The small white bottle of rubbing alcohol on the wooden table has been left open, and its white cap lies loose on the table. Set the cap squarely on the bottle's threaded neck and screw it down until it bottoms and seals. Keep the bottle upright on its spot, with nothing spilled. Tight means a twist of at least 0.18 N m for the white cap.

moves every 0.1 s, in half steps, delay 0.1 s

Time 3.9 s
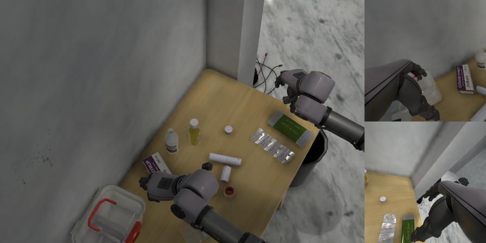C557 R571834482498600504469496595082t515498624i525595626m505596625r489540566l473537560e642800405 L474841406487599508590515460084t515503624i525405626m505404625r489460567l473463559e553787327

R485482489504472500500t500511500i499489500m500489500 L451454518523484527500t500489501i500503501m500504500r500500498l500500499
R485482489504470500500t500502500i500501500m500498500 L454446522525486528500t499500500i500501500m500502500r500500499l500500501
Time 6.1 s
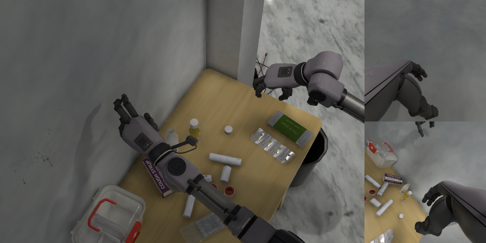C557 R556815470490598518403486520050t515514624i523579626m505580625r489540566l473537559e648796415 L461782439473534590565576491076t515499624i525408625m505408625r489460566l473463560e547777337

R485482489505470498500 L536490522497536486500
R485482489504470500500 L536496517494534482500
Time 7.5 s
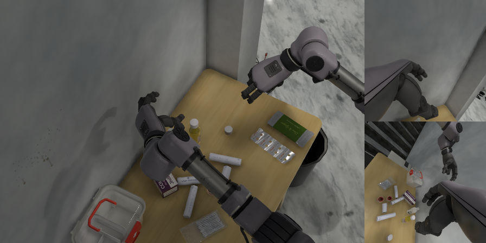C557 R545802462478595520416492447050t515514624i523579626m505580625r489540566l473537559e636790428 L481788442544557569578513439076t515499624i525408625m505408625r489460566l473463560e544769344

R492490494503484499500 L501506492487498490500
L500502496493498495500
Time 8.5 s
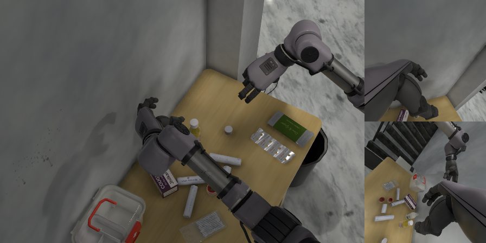C557 R542800464476595519423493436050t515514624i523579626m505580625r489540566l473537559e632789434 L480790442547560565581500442076t515499624i525408625m505408625r489460566l473463560e544767349

B525450521
B523454519
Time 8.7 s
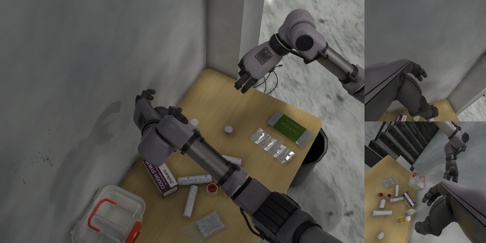C557 R539800474475595518425493434050t515514624i523579626m505580625r489540566l473537559e630789445 L478789449545559567583500444076t515499624i525408625m505408625r489460566l473463560e544767357

B518463516
B511476510
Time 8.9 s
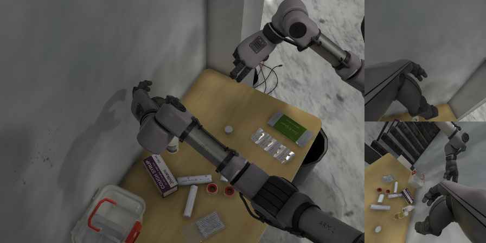C557 R536800483474595518427493432050t515514624i523579626m505580625r489540566l473537559e627789457 L476789457543559568585500447076t515499624i525408625m505408625r489460566l473463560e545767367

hold
hold
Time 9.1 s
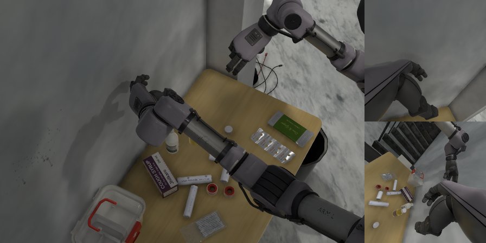C557 R534800488474595517428493430050t515514624i523579626m505580625r489540566l473537559e626788464 L475789461542559569586500448076t515499624i525408625m505408625r489460566l473463560e545767372

hold
hold
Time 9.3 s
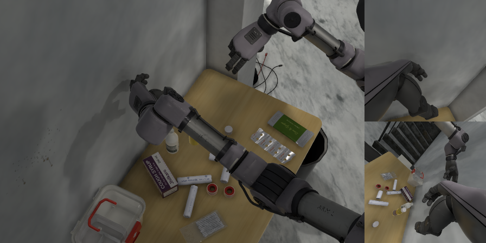C557 R534800488474595517428493430050t515514624i523579626m505580625r489540566l473537559e626788464 L475789461542559569586500448076t515499624i525408625m505408625r489460566l473463560e545767372

hold
hold
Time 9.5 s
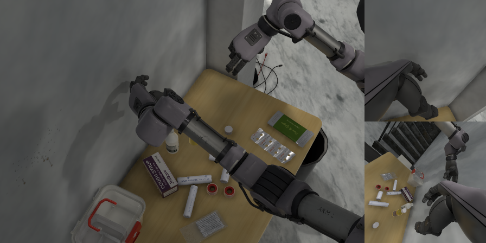C557 R534800488474595517428493431050t515514624i523579626m505580625r489540566l473537559e626788464 L474789460542559569586500448076t515499624i525408625m505408625r489460566l473463560e545767372

hold
R500502500 L500502500
R500508500e500508500 L500508500e500508500
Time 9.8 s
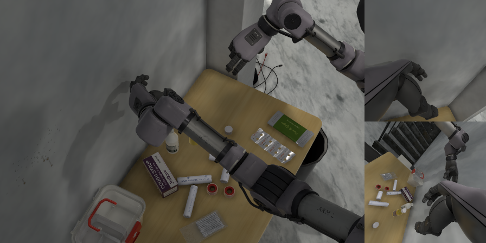C557 R534800488474595517428493431050t515514624i523579626m505580625r489540566l473537559e626788464 L475789460542559569586500448076t515499624i525408625m505408625r489460566l473463560e545767372

R500518500e500518500 L500518500e500518500
R500528500e500528500 L500528500e500528500
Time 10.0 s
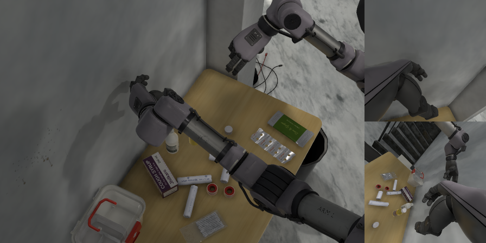C557 R534801488474595517428493431050t515514624i523579626m505580625r489540566l473537559e626789464 L475790460542559569586500448076t515499624i525408625m505408625r489460566l473463560e545768372

R500534500e500536500 L500534500e500536500
R500540500e500542500 L500540500e500542500
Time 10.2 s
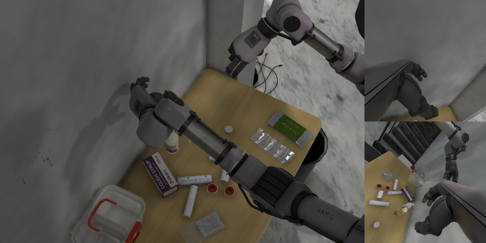C557 R534804488474595517428493431050t515514624i523579626m505580625r489540566l473537559e626792464 L475793460542559569586500448076t515499624i525408625m505408625r489460566l473463560e545771372

R500548500e501544498 L500548500e500544500
R500554500e502546496 L500554500e499544497
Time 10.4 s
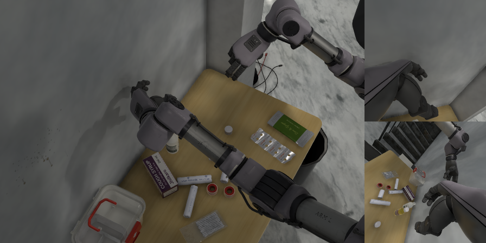C557 R534808488474595517428493431050t515514624i523579626m505580625r489540566l473537559e626796464 L475797460542559569586500448076t515499624i525408625m505408625r489460566l473463560e545775372

R500550500e502546496 L500550500e501544498
R500544500e501544498 L500546500e500544500
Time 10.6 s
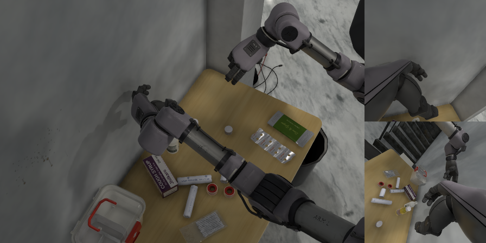C557 R534814488474595517428493430050t515514624i523579626m505580625r489540566l473537559e626801463 L475803461542559569586500448076t515499624i525408625m505408625r489460566l473463560e544780372

R500542500e500544500 L500544500e500544500
R500544500e500544500 L500542500e500544500
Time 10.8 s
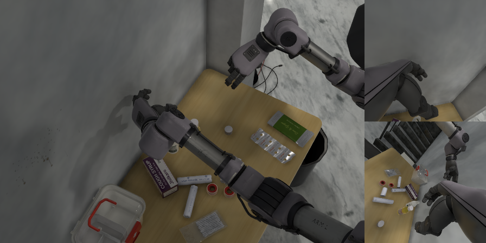C557 R534818488474595517428493431050t515514624i523579626m505580625r489540566l473537559e626806463 L474808461542559569586500448076t515499624i525408625m505408625r489460566l473463560e545784372

R500546500e500544500 L500544500e500546500
R500546500e500544500 L500544500e500544500
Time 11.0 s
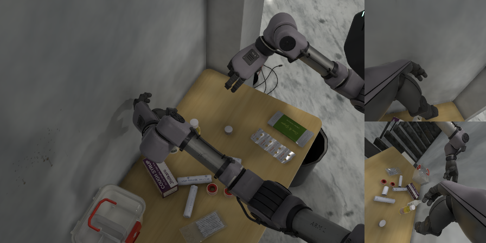C557 R534823488474595517428493431050t515514624i523579626m505580625r489540566l473537559e626810463 L474812460542559569586500448076t515499624i525408625m505408625r489460566l473463560e544789372

R500540500e500542500 L500542500e500542500
R500540500e499542502 L500542500e500544500
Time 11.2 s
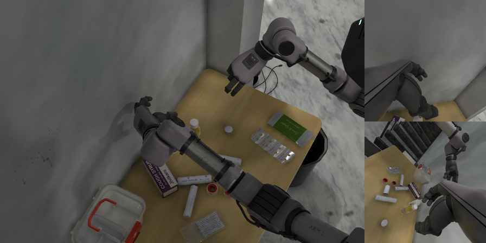C557 R534828488474595517428493431050t515514624i523579626m505580625r489540566l473537559e626815463 L475817460542559569586500448076t515499624i525408625m505408625r489460566l473463560e544793372

R500542500e500544500 L500544500e500544500
R500542500e500544500 L500542500e500544500
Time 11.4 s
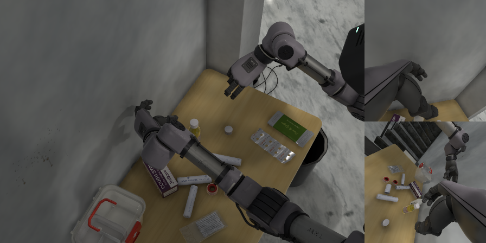C557 R534832488474595517428493431050t515514624i523579626m505580625r489540566l473537559e626819463 L474821460542559569586500448076t515499624i525408625m505408625r489460566l473463560e544798372

R500544500e500544500 L500544500e500544500
R500544500e500544500 L500542500e500544500
